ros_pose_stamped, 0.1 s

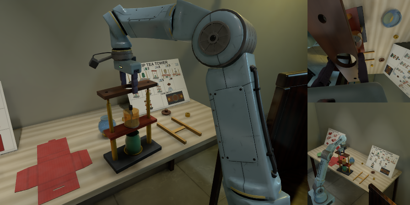R 531 64 288, -1 0 -100, 99 13 -1, 57. Camera -17 282 477, 78 -48 -40, -52 -85 -1
pose: {position: {x: 0.5315, y: 0.0640, z: 0.2883}, orientation: {x: -0.660, y: -0.751, z: 0.004, w: 0.001}}
gripper: {position: 0.0570}

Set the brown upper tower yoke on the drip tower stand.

pose: {position: {x: 0.5431, y: 0.0591, z: 0.2833}, orientation: {x: -0.661, y: -0.751, z: 0.003, w: 0.000}}
gripper: {position: 0.0478}
